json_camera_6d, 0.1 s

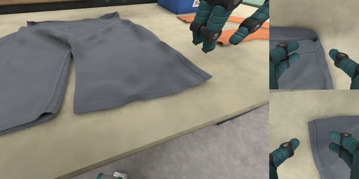R 140 -84 150, -8 63 77, -95 19 -25, 54, tips 0 -36 146, 12 35 147, -12 35 146. L -76 -362 375, -11 53 84, 96 -17 24, 54, tips 0 36 146, 12 -35 147, -12 -35 147. Base. Head 12 52. Camera 149, 0 -62 -79
{"right": {"position": [0.140, -0.084, 0.150], "rotation": [0.299, 0.754, -0.585, -0.951, 0.187, -0.245], "gripper": 0.054, "thumb": [0.000, -0.036, 0.146], "index": [0.012, 0.035, 0.147], "middle": [-0.012, 0.035, 0.146]}, "left": {"position": [-0.076, -0.362, 0.375], "rotation": [-0.271, -0.829, 0.489, 0.956, -0.172, 0.237], "gripper": 0.054, "thumb": [0.000, 0.036, 0.146], "index": [0.012, -0.035, 0.147], "middle": [-0.012, -0.035, 0.147]}, "base": [0.000, 0.000, 0.000], "head": [0.209, 0.907]}

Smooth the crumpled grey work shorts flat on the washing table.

{"right": {"position": [0.144, -0.071, 0.168], "rotation": [0.295, 0.753, -0.588, -0.952, 0.179, -0.247], "gripper": 0.054, "thumb": [0.000, -0.036, 0.146], "index": [0.012, 0.035, 0.147], "middle": [-0.012, 0.035, 0.146]}, "left": {"position": [-0.069, -0.348, 0.391], "rotation": [-0.256, -0.805, 0.536, 0.961, -0.152, 0.230], "gripper": 0.054, "thumb": [0.000, 0.036, 0.146], "index": [0.012, -0.035, 0.147], "middle": [-0.012, -0.035, 0.147]}, "base": [0.000, 0.000, 0.000], "head": [0.208, 0.906]}
